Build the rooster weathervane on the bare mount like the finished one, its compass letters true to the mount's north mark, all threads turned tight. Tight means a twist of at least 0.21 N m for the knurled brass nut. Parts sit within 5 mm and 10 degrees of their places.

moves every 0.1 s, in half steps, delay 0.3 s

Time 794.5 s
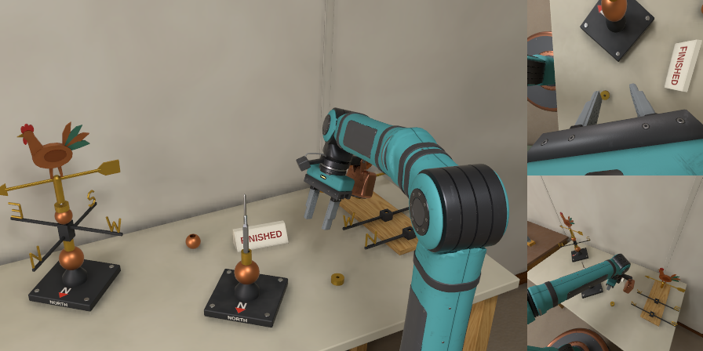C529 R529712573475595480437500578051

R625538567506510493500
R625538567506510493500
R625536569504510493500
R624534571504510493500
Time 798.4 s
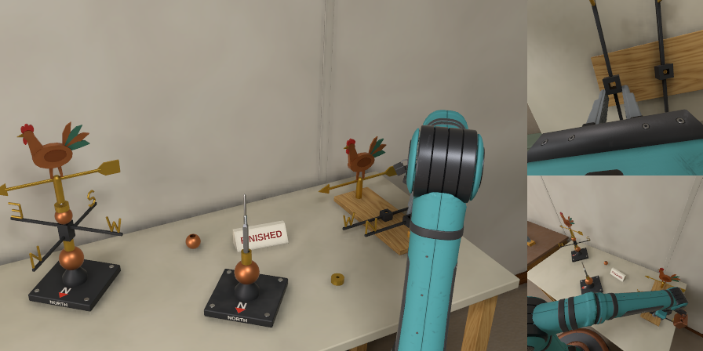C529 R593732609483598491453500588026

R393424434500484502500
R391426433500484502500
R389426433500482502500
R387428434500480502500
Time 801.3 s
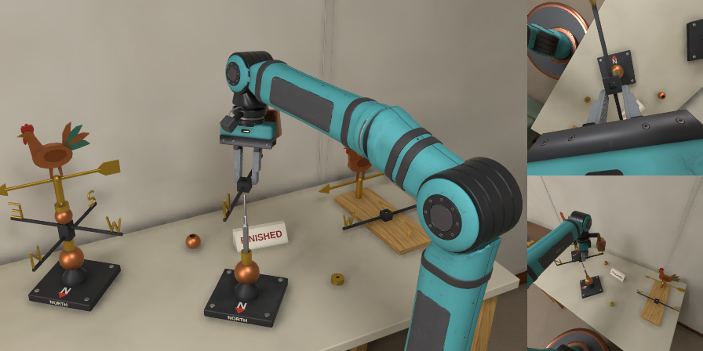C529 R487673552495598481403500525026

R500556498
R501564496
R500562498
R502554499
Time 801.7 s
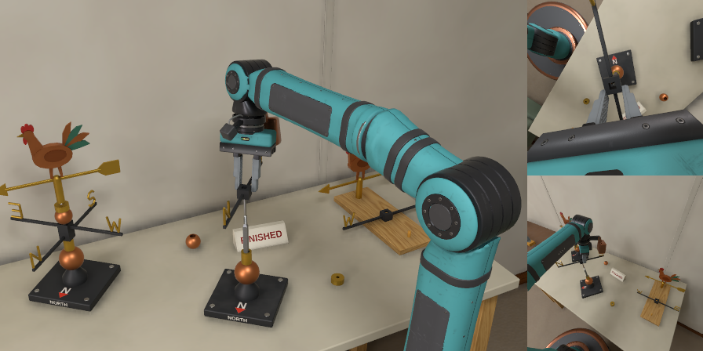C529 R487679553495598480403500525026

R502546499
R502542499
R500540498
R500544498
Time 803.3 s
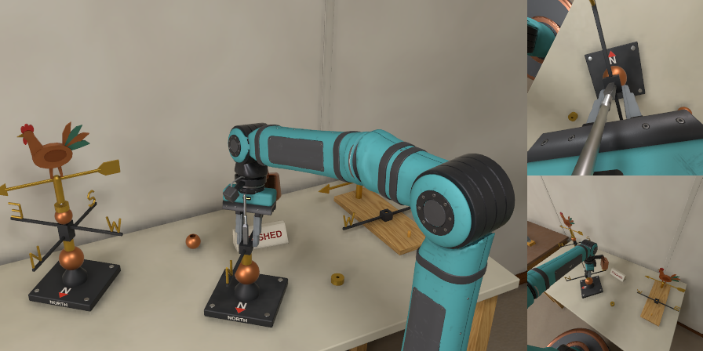C529 R487713552495598480403500525026

hold
hold
R500496500
R502484500
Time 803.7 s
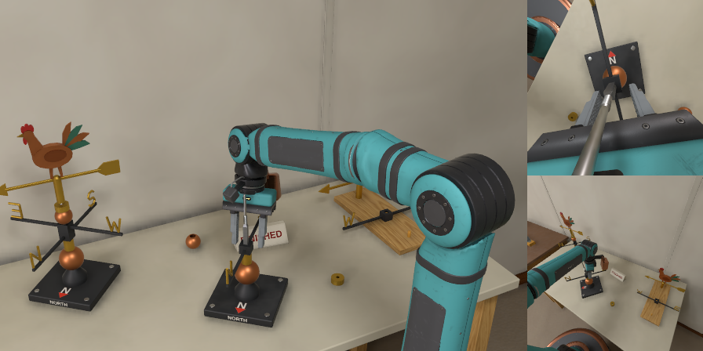C529 R487713552495598480403500525051

R507472504500502500500
R524462512502504500500
R544460523502508500500
R575464540500514500500
R598470554500520500500
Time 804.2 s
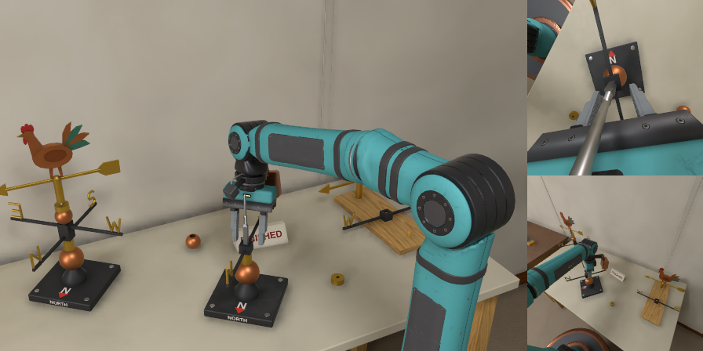C529 R487711553495598480403500525051

R613480566500524500500
R620490572500526498500
R621502578500526498500
R618512581500526498500
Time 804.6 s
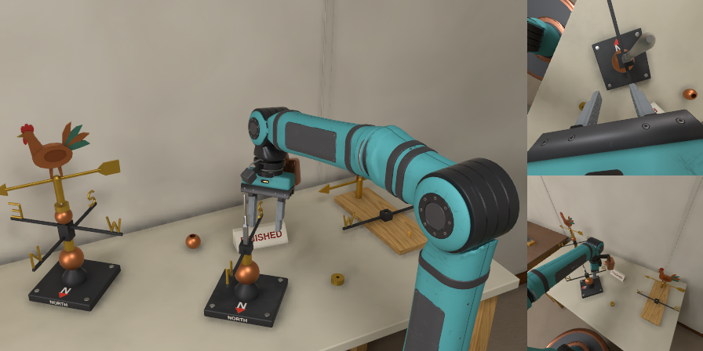C529 R499706560493598481406500533051

R614522587500526498500
R610530588500526498500
R606538593500528498500
R602542594500528498500
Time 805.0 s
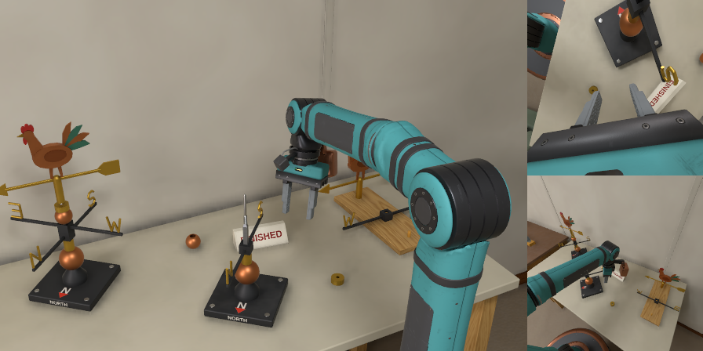C529 R518706572490598482411500546051

R600544595502528499500
R600546595502528499500
R600544595502528499500
R602544596500528498500
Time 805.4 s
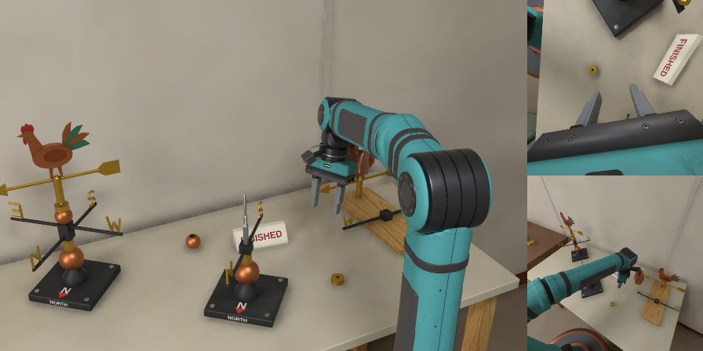C529 R535712587488598483419500559051

R602540594500528498500
R605540592500528500500
R605538592500528500500
R606536593502528499500
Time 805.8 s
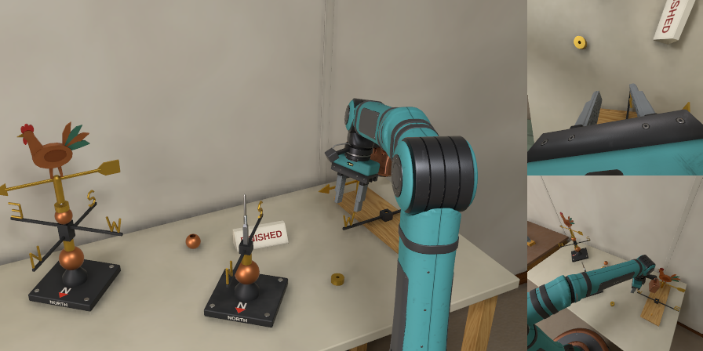C529 R551719603486598486430500571051

R605534591502528499500
R600530585502526499500
R585524571500522498500
R566518556500516498500
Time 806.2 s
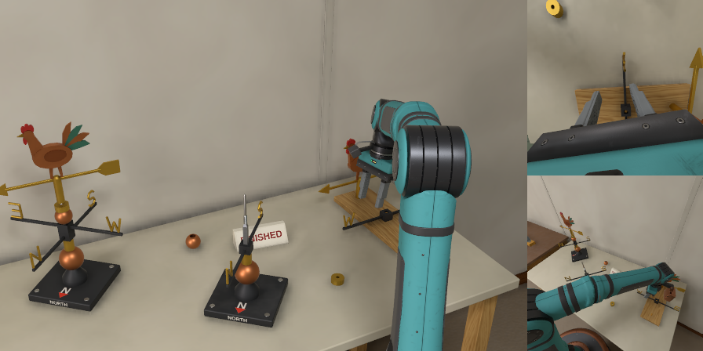C529 R565725616483598487440500580051

R541510533500510498500
hold
hold
hold
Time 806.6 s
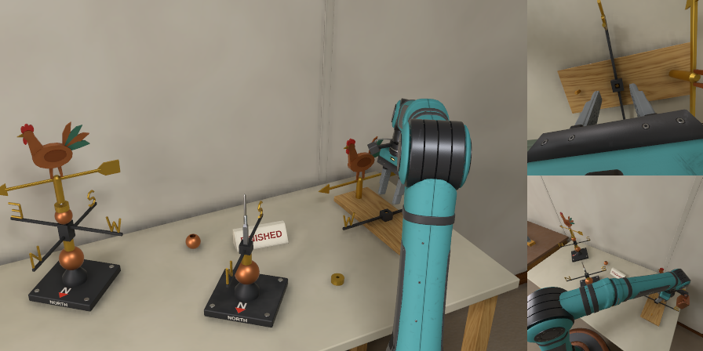C529 R581730630482598490452500588051

hold
R500516498
R502534499
R502552499
R502560499
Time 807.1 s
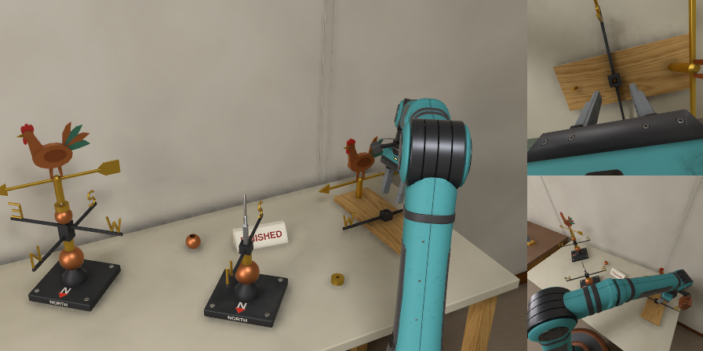C529 R582730631483598490453500588051

R502556499502502500500
R500548498
R500530498
R500514498500500500500
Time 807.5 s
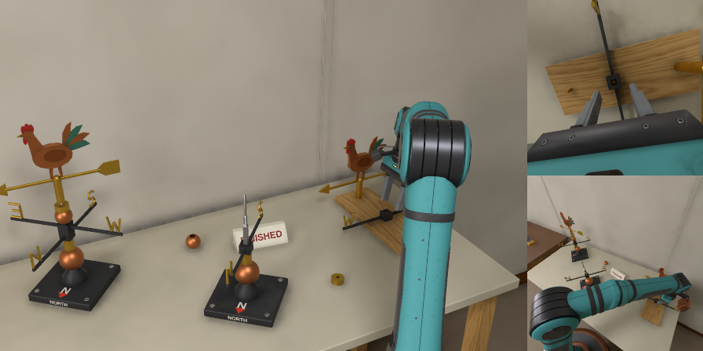C529 R583737631483598490453500588051

R500502498
hold
R499496498500500500460
R499496498500500500460
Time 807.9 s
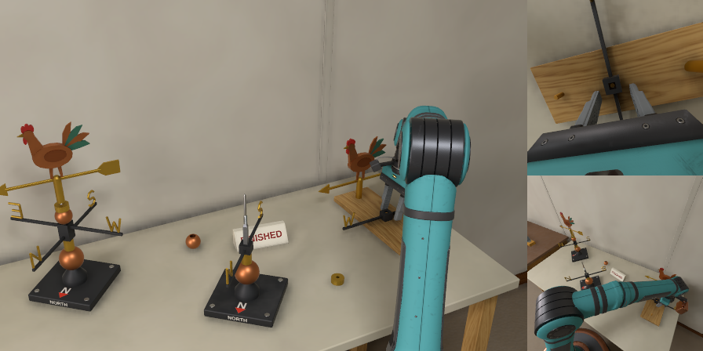C529 R583744632482598491454500589051

R500496498500500500460
R500496498500500500472
hold
hold
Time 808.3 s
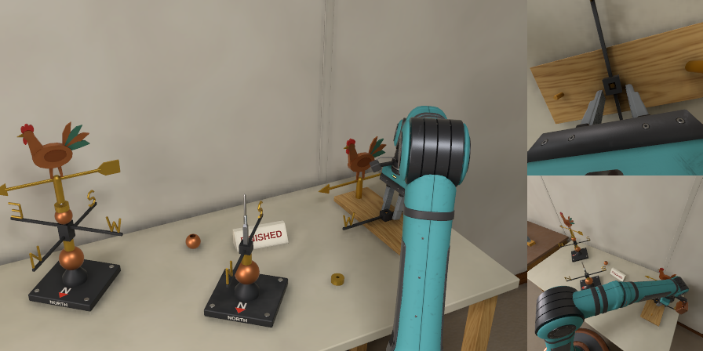C529 R583744631482598491454500589028

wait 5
R499496496
hold
hold
hold
R500474498
R499450498
R496422493502494500500
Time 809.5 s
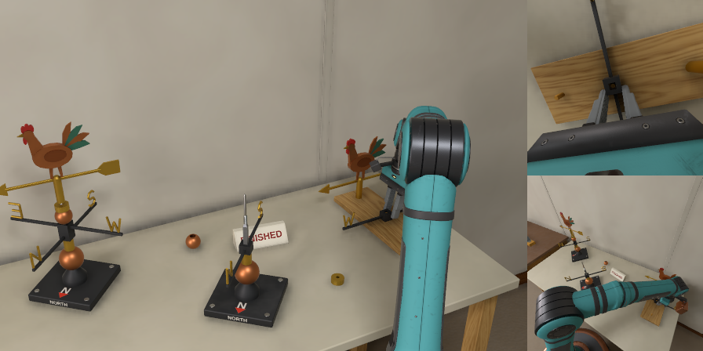C529 R583744631482598490454500589026

R492408483502488500500
R482398466500476500500
R473392452500466500500
R466386438500456500500
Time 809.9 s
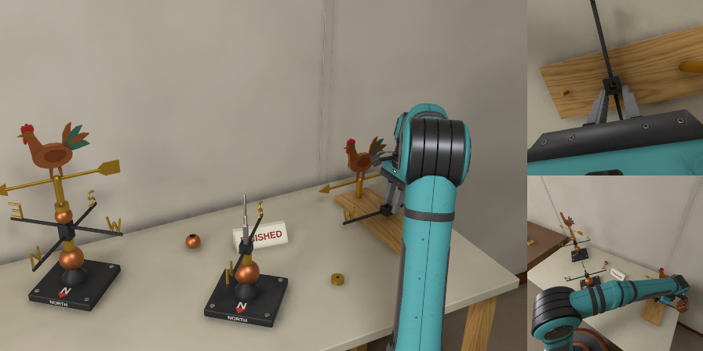C529 R582738631482598491453500588026

R463384433500452500500
R460384430500450500500
R458386430498450501500
R450392428498448501500
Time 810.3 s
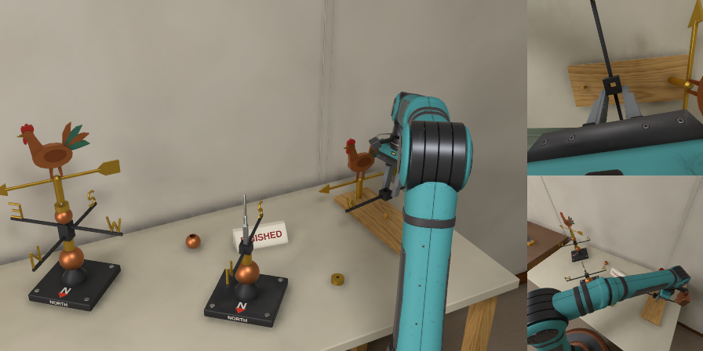C529 R579722625484598488439500579026

R444398426498448501500
R436406426500448500500
R430414425500450500500
R424420425500450500500
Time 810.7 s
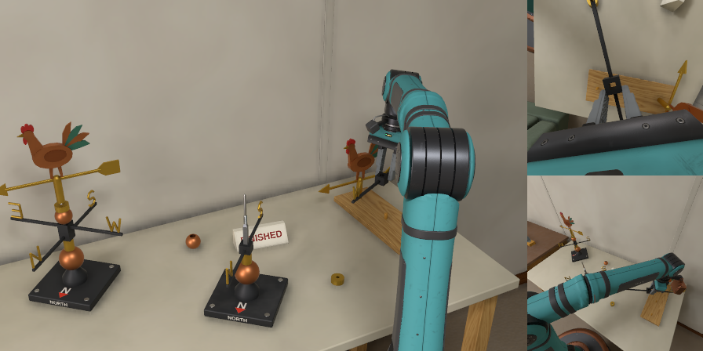C529 R572704614488598484419500559026

R418426424500450500500
R412432422500450502500
R409436421500450502500
R404442422500448502500
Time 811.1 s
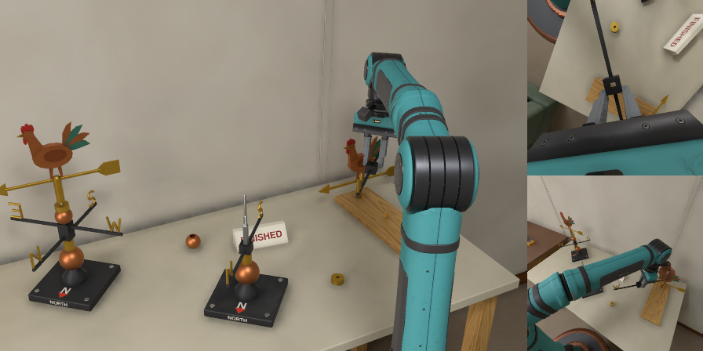C529 R563691604493598482407500537026

R400446421500448500500
R398452423500450500500
R398456423500450502500
R401462427498450501500
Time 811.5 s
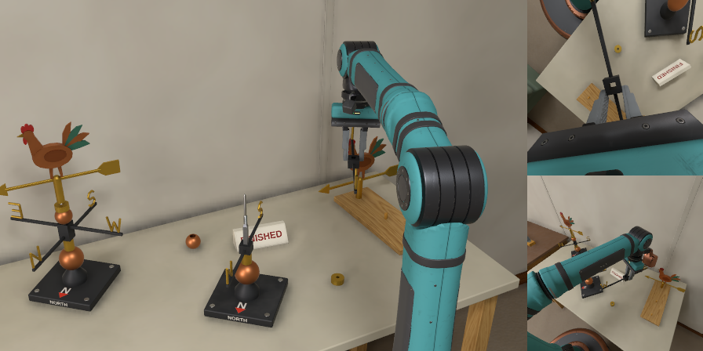C529 R547679590499598480400500505026

R402468430498450501500
R405474435500450502500
R408478438500450502500
R412484441500450502500
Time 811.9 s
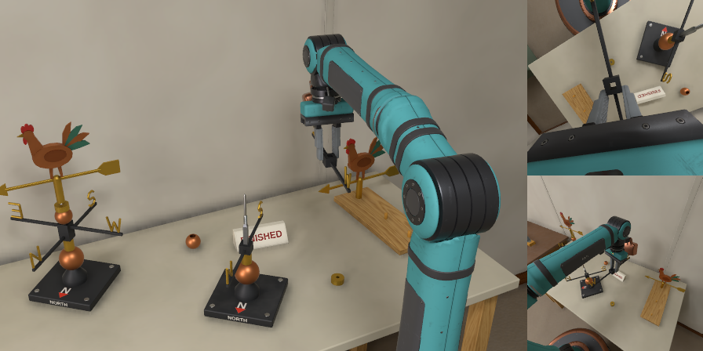C529 R531672578505598481403500476026

R415488443500450500500
R418494448500450500500
R420498451500450500500
R421502453500450502500
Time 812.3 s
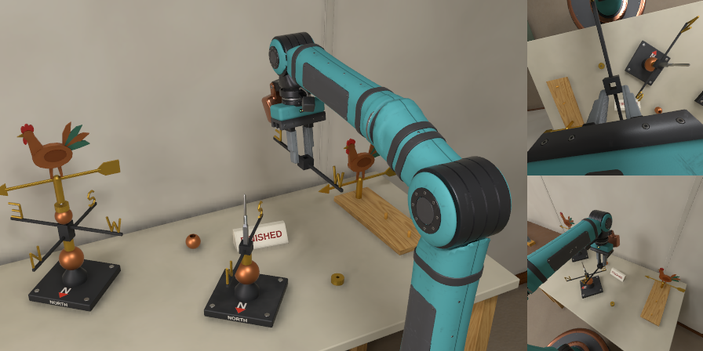C529 R516669568510598483414500450026

R424506456500448502500
R428510457500448502500
R430512460498450500500
R433514462498450500500
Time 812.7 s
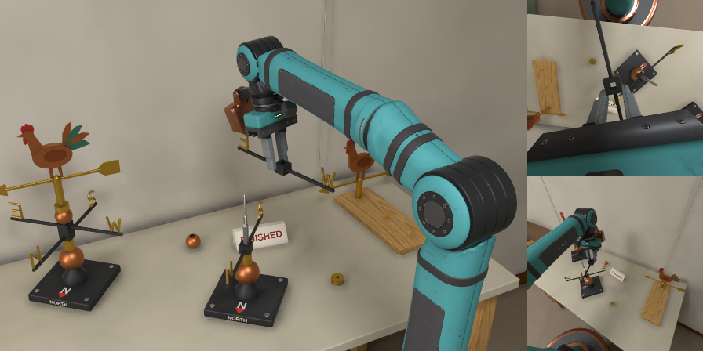C529 R502668560515598487431501427026

R437516465500452500500
R447514472500460502500
R460510478500470502500
R477506486500482502500
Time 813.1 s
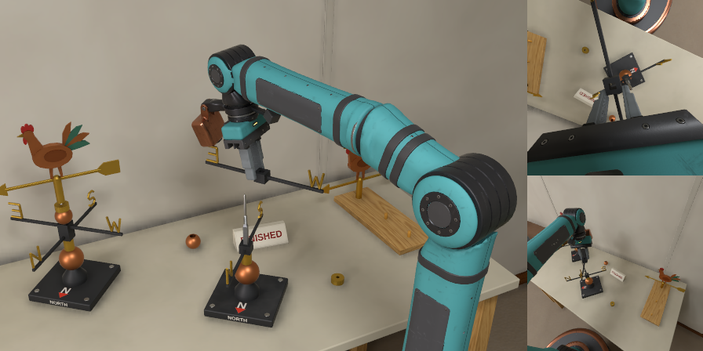C529 R492670554518598491452500412026

hold
R497498495500496500500
hold
hold
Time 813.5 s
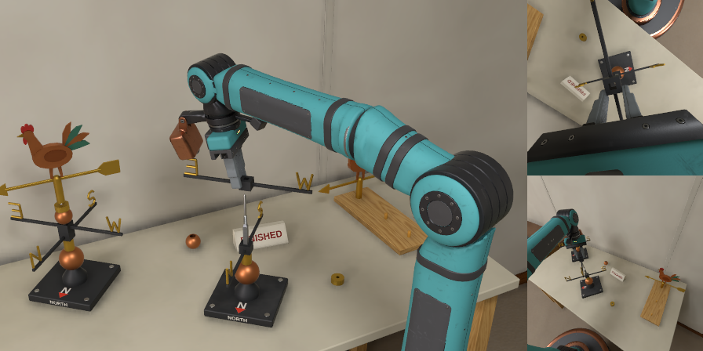C529 R483673550519598495474500404026

hold
hold
R502498500
R504500501
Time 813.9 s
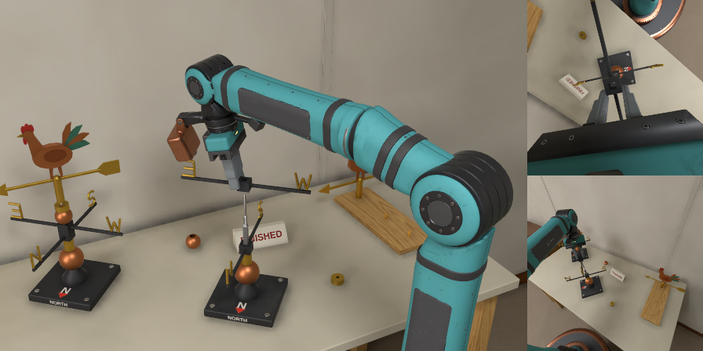C529 R483673549519598495475500403026

hold
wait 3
R500510498
R499522498
R499532498
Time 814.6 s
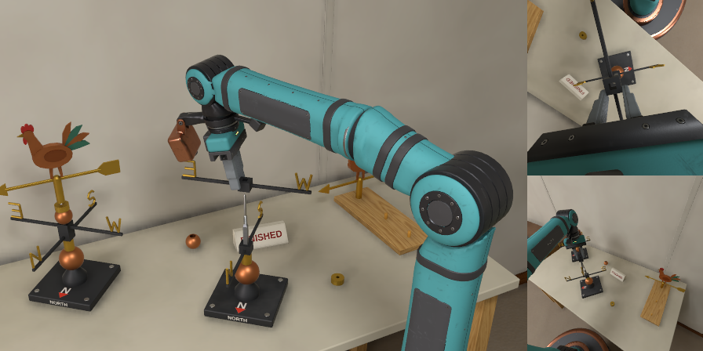C529 R483673550519598495475500403026

R498538500
R500550498
R500562498
R502560499
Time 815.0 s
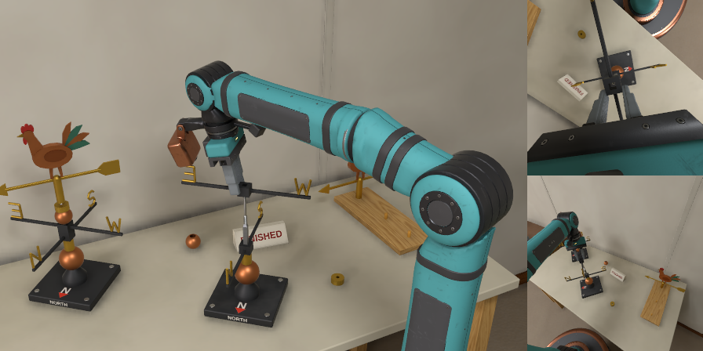C529 R482677550520598495475500403026

R502554499
R502544499
R500540498
R500536498
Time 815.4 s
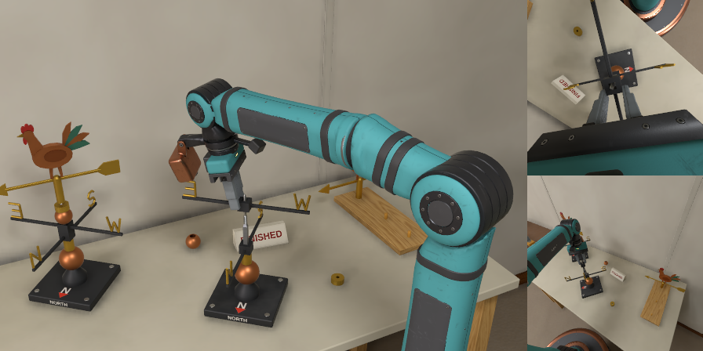C529 R482686550520598495475500403026

R500536498
R502542500
R502548499
R502552499
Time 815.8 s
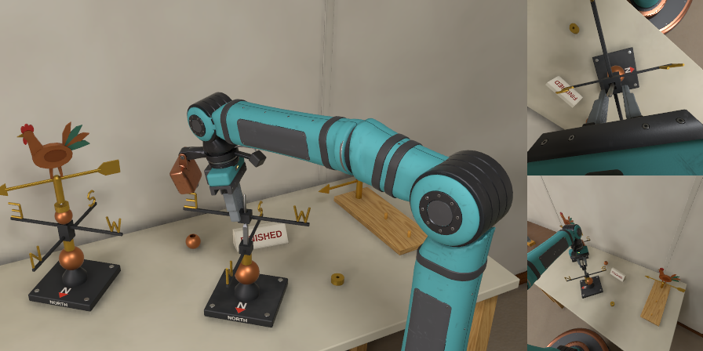C529 R482693549520598495475500403026

R502552499
R500546498
R500536498
R500522498
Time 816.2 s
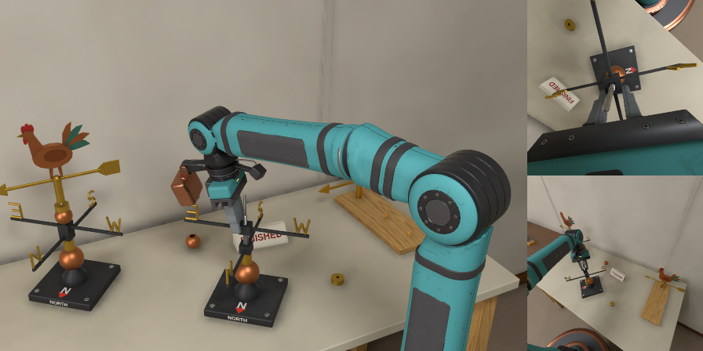C529 R482701550520598495475500403026

hold
hold
hold
hold
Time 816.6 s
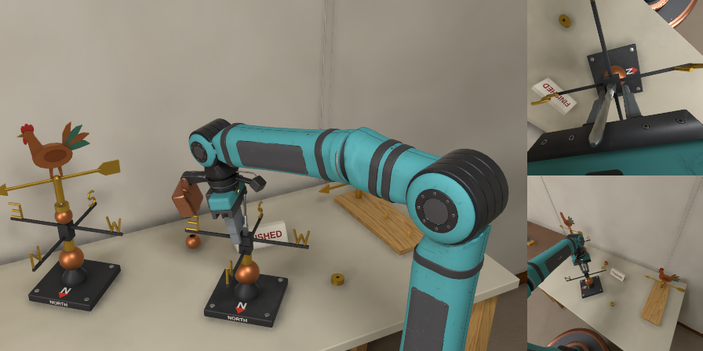C529 R482707549520598495475500403026

R502498500500500500525
hold
hold
hold
R500490500
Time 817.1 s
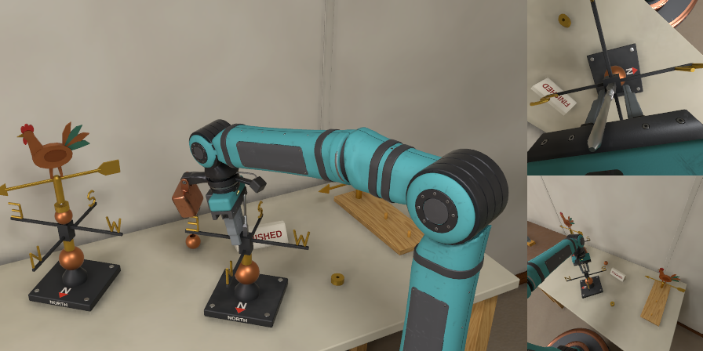C529 R482708550519598495475500403040

R500474502
R495460513500498500500
R489454528500494500500
R479462557500486498500
R468476587499478496500
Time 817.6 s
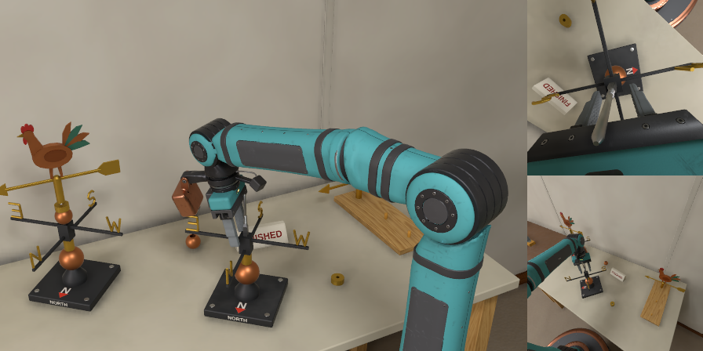C529 R482707550520598495475500403051

R463496612500470494514
R466518627500466494500
R473540631500462494500
R482556629500458492500
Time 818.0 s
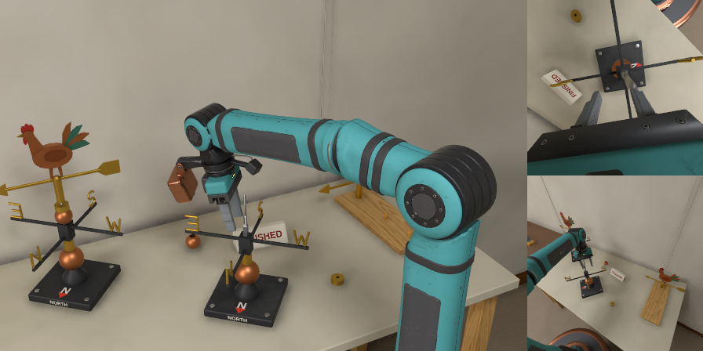C529 R480701555520598496480500402051

R482570621502456492500
R473580613502454492500
R457588598504452493500
R438592583504452493500
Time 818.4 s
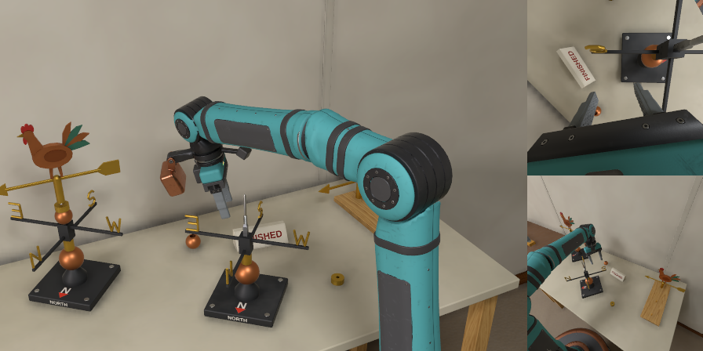C529 R474705578525597500502499400065

R420590564504452491500
R406588546504454493500
R406576530504460493500
R421560517503468495500
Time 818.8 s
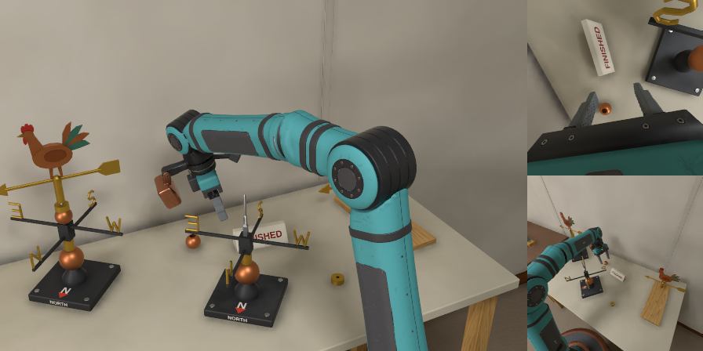C529 R468719595528596507527499404065

R444540509503478497500
hold
R487508501
hold
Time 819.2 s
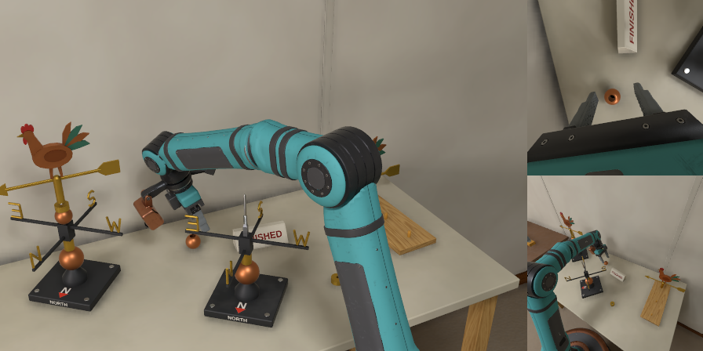C529 R453732602530594516549499413065

hold
hold
R500524500
R498550500501498502500
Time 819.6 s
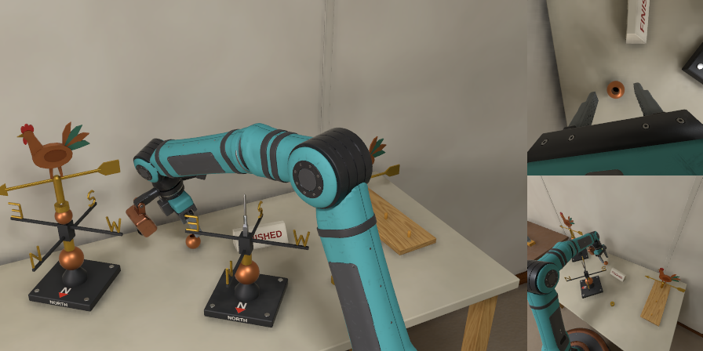C529 R449735603530594518553499415065

R498568500
R498566500
R500546498500500500500
hold
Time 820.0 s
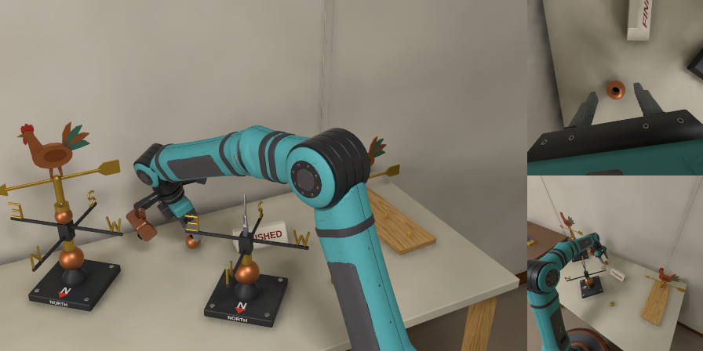C529 R449740603529594518554500416065

hold
hold
R502498499500500500460
R502498500500500500460
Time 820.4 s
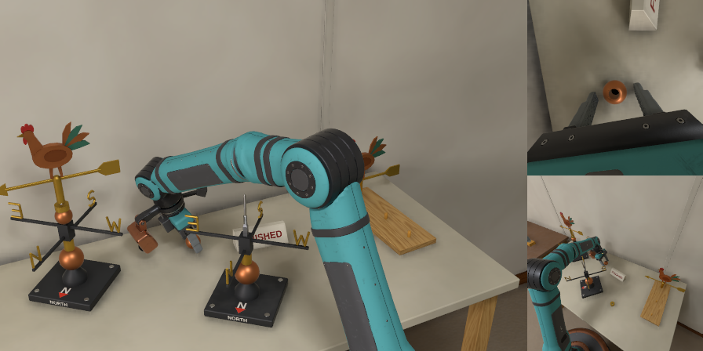C529 R449748603529594519554500416065

R502498500500500500460
R500498500500500500462
hold
hold
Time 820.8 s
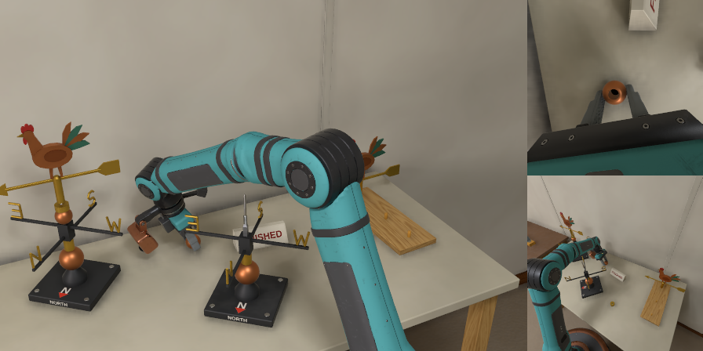C529 R449748603529594518554500416038

hold
R510472501
R520446501500502502500
R544414507500504502500
R564396510500506500500
R583388515500510500500
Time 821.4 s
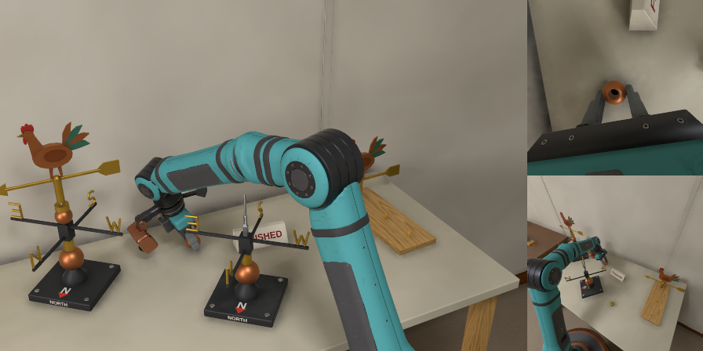C529 R449747603529594518554500416038

R591386515500510500500
R592386505500510500500
R588382493500510498500
R577380472500508498500
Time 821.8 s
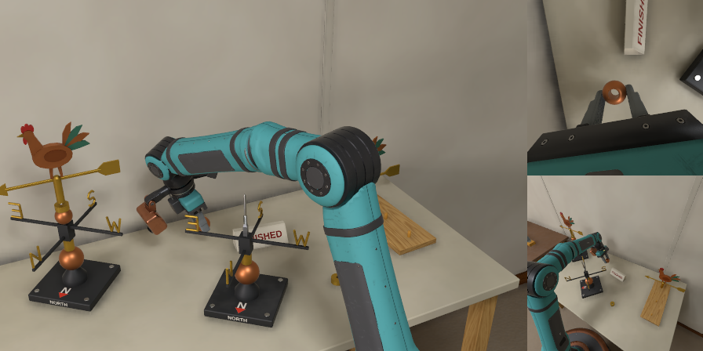C529 R457733604529594517551500414038

R563378454500508498500
R548380434
R533384418500504500500
R520392404
